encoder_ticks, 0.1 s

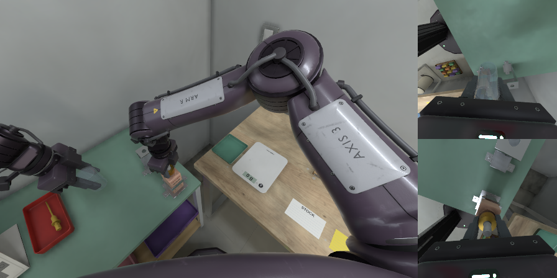R joints 109 -15 -121 79 -58 24 -64, 435 121 114, 0 0 -100, 94 -34 0, 36. L joints -37 85 48 127 -84 14 58, 369 313 212, 13 -32 -94, 93 38 0, 43. Torso joints 822. Base. Camera 132 -2 649, 63 -5 -77, -8 -100 0
3283,1881,672,2947,1390,2321,1317,36,1627,3014,2594,3494,1093,2210,2709,43,822,0,0,2048

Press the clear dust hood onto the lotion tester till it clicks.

3261,1888,693,2935,1360,2304,1421,0,1627,3014,2594,3494,1093,2211,2709,33,822,0,0,2048
